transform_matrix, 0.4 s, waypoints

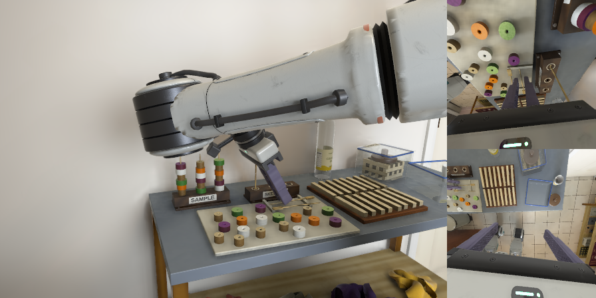R 422 -127 299, 0 0 -100, 0 -100 0, 128. L 531 242 33, 9 -49 -87, 98 19 -1, 16. Base. Camera -153 477 343, 96 -13 -26, -14 -99 -1
right matrix: 1.000 0.000 0.000 0.422 0.000 -1.000 0.000 -0.127 0.000 0.000 -1.000 0.299; gripper: 0.128
left matrix: -0.171 0.981 0.092 0.531 0.850 0.194 -0.490 0.242 -0.499 -0.006 -0.867 0.033; gripper: 0.016
base: 0.000 0.000 0.000

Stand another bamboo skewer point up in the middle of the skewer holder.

left matrix: -0.171 0.981 0.094 0.531 0.850 0.195 -0.490 0.242 -0.499 -0.004 -0.867 0.026; gripper: 0.000
